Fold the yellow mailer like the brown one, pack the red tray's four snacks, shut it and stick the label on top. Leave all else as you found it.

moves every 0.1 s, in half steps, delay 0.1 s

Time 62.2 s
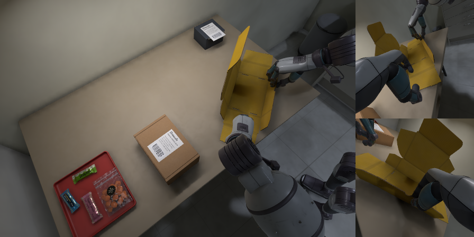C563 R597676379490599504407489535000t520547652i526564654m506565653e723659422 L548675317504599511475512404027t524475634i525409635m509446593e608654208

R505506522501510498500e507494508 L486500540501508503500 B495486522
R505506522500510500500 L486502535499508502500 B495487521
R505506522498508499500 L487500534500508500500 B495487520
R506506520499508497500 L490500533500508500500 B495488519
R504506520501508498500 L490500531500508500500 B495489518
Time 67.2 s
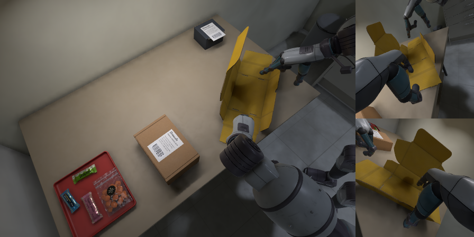C563 R596664379490599504407489534084t521487652i522630653m508555595e711655434 L548674317503599511476511404027t524475634i525409635m509446593e621650221

hold
R509498544500480500500t500509502i500497501e545464547 L503548503500502500500
R517496587500462500500t500513502i499494502e588430586 L508592506502504501500
R525494615500454500500t500514501i500491502 L510598507
R526496613497452501500t500511500i500490501 L506566507
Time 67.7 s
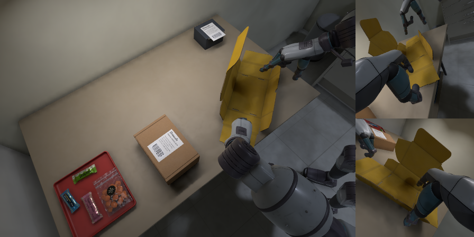C563 R598664390490599503402490518073t522496654i521625654m508554593e725644447 L549687318504599512474512404027t524475634i525409635m509446593e625655222

R524492612497450501500t500509500i500490500 L502534501
R522494607497450501500t500509500i500494499 L501516498
R513500596497452501500t500508498i500494499
R504510583497452501500t501510492i500492500
R490520566497450501500t502510486i500490495
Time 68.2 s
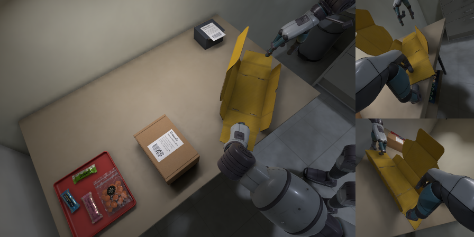C563 R604664416490599498404490475050t522512653i522610655m508554593e742624460 L550693318503599512474512404026t524474633i525409635m509446593e626656223

R480526553497448501500t502510482i501490490
R476530542497448501500t501504489i502490485
R475532539500448500500t500505493i502491485
R475534539500448500500t500505497i499498501 Lt499500500
R475534539499448502500t501510497i500496506m500500497
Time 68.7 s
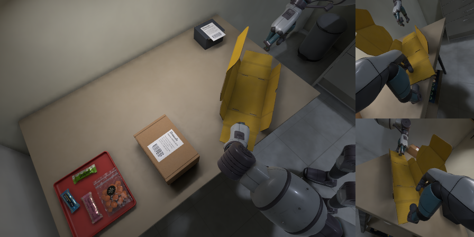C563 R599671429492599493425489435029t524524634i524593638m508554593e730628457 L549693318503599511474512404026t525474633i525409635m509446593e626656223

R476532538499448502500t500500499i501499496m501500500
R476532533500450500500t500498500i501499492
R483528523500464500500t500496501i501502492m500500501
R490524513503480499500t500500501i499502500
R498522505t500506499i500495500m500500497
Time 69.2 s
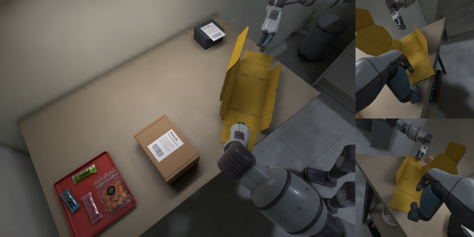C563 R594679436494599488456486411027t524526633i524592635m509554593e714632451 L549693318503599511474512404026t524474633i525409635m509446593e626656223

R499520502t500499500i500499499m500500501
R500522500t500500499i500499499m500500501
R500520500t500496500i500501499
R500526500
R500534500
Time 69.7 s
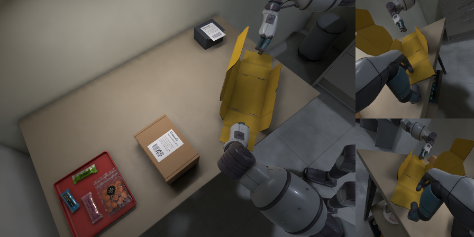C563 R594685437495599489458488410025t524527632i525591635m509554593e713634450 L549693318503599511474512404026t524474633i525409635m509446593e626656223

R498542499t500500501
R500546500e499510493
R500532500 Lt501500501
hold
hold
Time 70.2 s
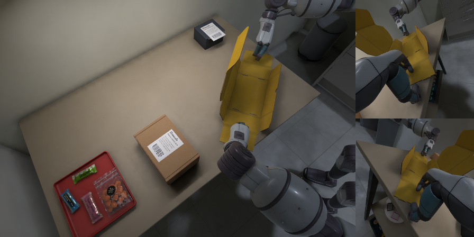C563 R594694437495599489457488410026t524526634i525591635m509554593e712636449 L549693318503599511474512404026t524474633i525409635m509446593e626656223

hold
hold
R500502500
Lt501501500
R500504500 L500504500
R498502499
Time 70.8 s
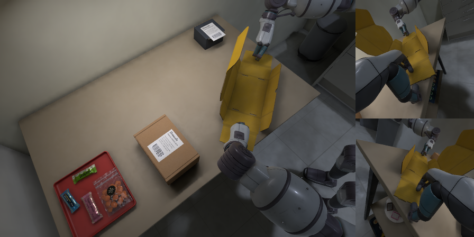C563 R594694437495599489457488410026t524526634i525591635m509554593e713636449 L549693318503599511474512404026t524474634i525409635m509446593e626656223

R496504494 L504502506
R494504489 L506502511
R493504486 L507502514
R493504486 L506502516
hold
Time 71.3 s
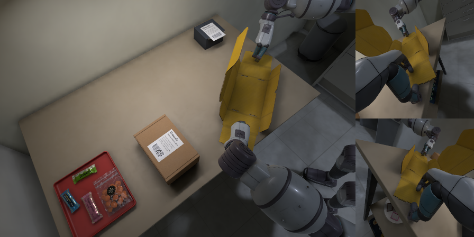C563 R593694435495599490457489410027t524525634i525591635m509554593e712637448 L550693320503599511474511404028t524475634i525409635m509446593e626656224

R495506491t500501499 Lt500498499
hold
Lt500497499
R497504492t500503498 L503502508t500496498
R496496489503500499500 L504494511497500501500
R497486488508500497500 L505484513492500503500t500495498
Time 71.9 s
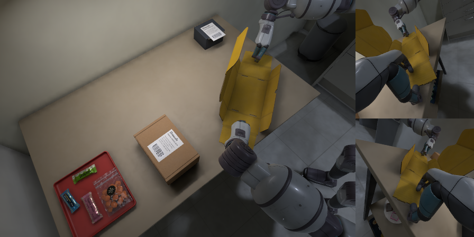C563 R593694435495599491457490410028t525524634i525591635m509554593e712637448 L550692320503599510474510404029t524477634i525409635m509446593e625656224

R494474484513498495500t499504498 L507470519487500505500
R493466477516498494500t499505498 L510464522484500506500t500494497
R490460469519500493500t499506497 L513460530481500507500t500493496
R487460461524500491500 L515458540476500509500
R484464453526498490500t500507496 L519462550474502508500t500492496
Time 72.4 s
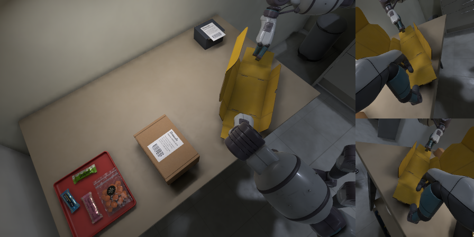C563 R592684432501600507457507410029t524523634i525591635m509554593e709631450 L552683323496600494474493404028t524476633i525409635m509446593e620650226

R482472448526498490500t500507496 L519470555474502508500t501493497
R479482444525500489500t501507497 L520482557474500508500
R479492444522500490500 L519490555476500509500
R486500463514500493500 L512496536484500506500t501497500
Rt501502501 Lt501498501
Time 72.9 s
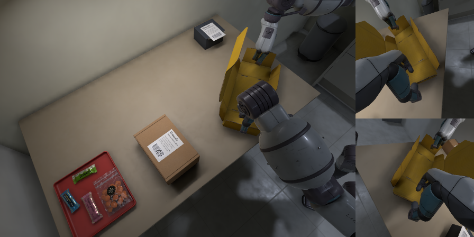C563 R588678422508596527458528413023t524529630i525591635m509554593e700628449 L556677334489596474475472407023t524471630i525409635m509446593e614645237

R499506497 Lt500499502
Rt500500503 Lt500500502
Rt500499503 Lt500501502
Rt501498503 Lt501501502
R500508500t501498503
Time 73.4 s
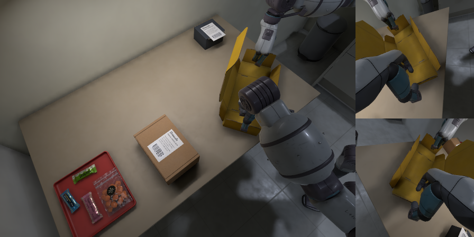C563 R588678421509596528458529414024t524528632i525591635m509554593e699628448 L556677335489596473475471408024t524472633i525409635m509446593e613645238

Rt501498503 Lt501501501
hold
hold
Rt501500501 Lt501500500
R502512501 L498504499
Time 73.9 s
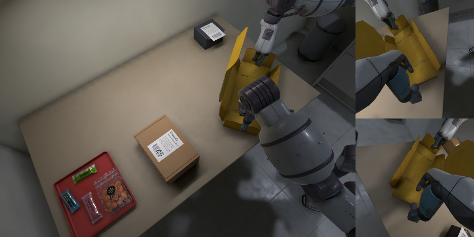C563 R588678421509596528458529414027t524525634i525591635m509554593e699628448 L556677335489596473475471408026t524474634i525409635m509446593e613644238

R507516519490500502500t501501500 L493510481511500496500
R514524537480500506500 L485516460521500492500
R520530549474500510500 L480524447525500489500
R518530548474500510500e544510514 L480526451524498491500
R516510538479506508500t502503499 L486510458520494494500
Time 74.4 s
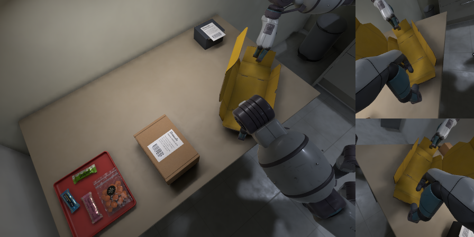C563 R591681429503599514457514411028t523524634i525591635m509554593e707629451 L553680326494599488474486404026t524474633i525409635m509446593e618648229

R517482530483514508500 L491484463517488497500
R522456523484526510500t500501499 L499458464519474498500
R528450520482536511500 L509448467523464497500
R528448515478540514500t499499500 L513448471525458498500
R527450512478542514500 L511450472525458498500t499500500
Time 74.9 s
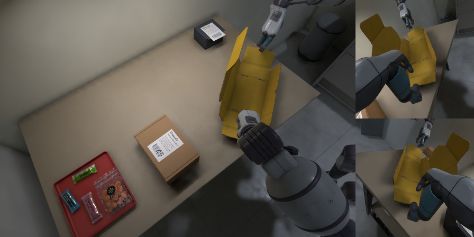C563 R596673434496600500439497421025t525527633i525591635m509554593e719628455 L553672319497600503493503400026t525474634i525409635m509446593e623652219

R525456512481540513500 L509454476523460497500
R521462512483534512500 L508460477521464498500
R515472507487524509500 L507472484516476499500
R509484504491514505500 L504484491509486500500
R503496503497506503500 L501496498
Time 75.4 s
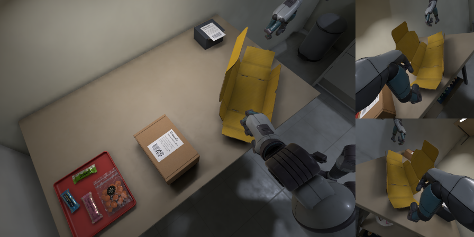C563 R601662436483598488420480444026t524526633i525591635m509554593e740624460 L555661314495598520523521405026t524474634i525409635m509446593e635658206

Re507492503
L500502500501500498500
hold
hold
hold
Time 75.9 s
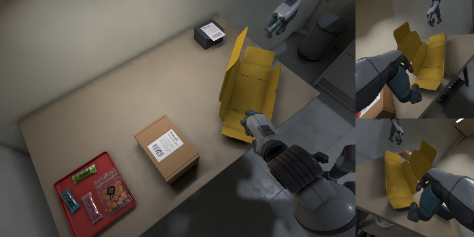C563 R600662437483598488420479444026t524526633i525591635m509554593e740623460 L555661314495598521524521405026t524474634i525409635m509446593e635658206

hold
Li500500501
Lt501506508i500492510m499499511
Lt501519518i501478518m498489535
Lt499531518i502471516m497456555
Lt500533509i505472506m498430546
Lt498521501i505484500m499438523
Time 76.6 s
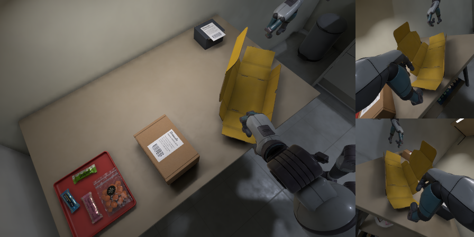C563 R600662437483598488420479444026t524526633i525591635m509554593e740623460 L555661314495598521524521405077t524499653i526381654m506421643e635658206

Lt498509498
Lt498503499m500488500
hold
hold
Rt500499502i500502504m500500502
Rt500491512i500512514m499502518
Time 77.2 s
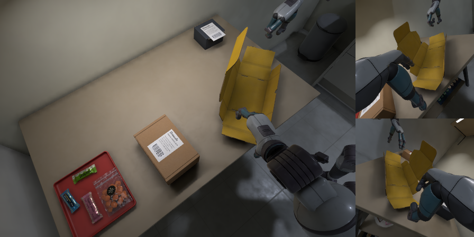C563 R600663437483598488420479444026t524526633i525591635m509554593e740623460 L555661314495598521524521405119t522514652i530370653m505370655e635658206

Rt500478519i502526519m498524546
Rt498466516i503529514m497552556
Rt499472507i505521505m498563540
Rt498484500i504509500m500547515
Rt499493498i503505498m500526500
